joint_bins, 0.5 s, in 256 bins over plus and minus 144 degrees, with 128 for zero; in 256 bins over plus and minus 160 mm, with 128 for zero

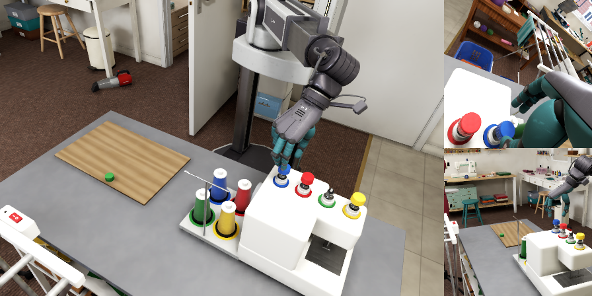R joints -39 97 146 -31 -76 58, 643 375 309, 0 0 -100, 96 -29 0, 44, tips 15 18 122, 24 77 123, 7 77 123, -9 31 78, -18 33 70. Torso joints 694. Base. Camera 1201 523 798, -65 -39 -65, -56 82 6

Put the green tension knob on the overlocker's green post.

129 126 121 128 131 127 122 128 128 128 128 128 128 128 128 128 128 128 128 128 128 128 128 128 128 128
